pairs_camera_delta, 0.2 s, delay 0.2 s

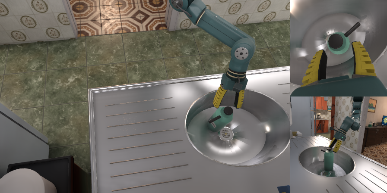R 328 37 850, -3 84 55, -100 -2 -3, 65. Base. Camera 787, 4 -45 -89

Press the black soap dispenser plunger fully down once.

position x=+2 y=-22 z=-40 rotation rx=-0.2 ry=-0.2 rz=+0.0 grip=-65 | base forward=+0 left=+0 turn_left=+0.0
